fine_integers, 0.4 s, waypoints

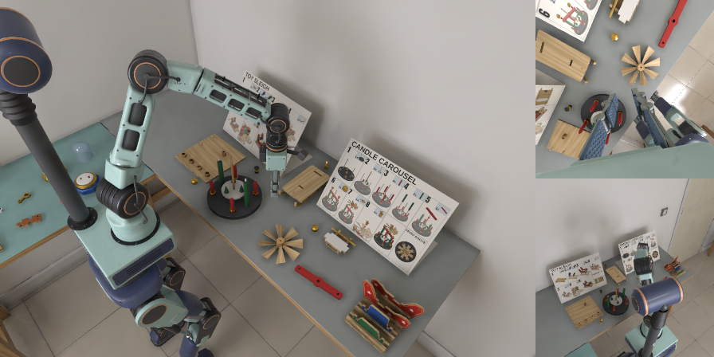R 440 -197 231, -1 1 -100, -69 -73 0, 33. Base. Camera -143 -784 1148, 47 50 -73, 73 -68 0
43970,-19727,23135,-29187,11584,177,3303,0,0,0

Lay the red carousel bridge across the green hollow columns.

42051,-33638,18153,-26776,16515,9,4304,-5,-5,0
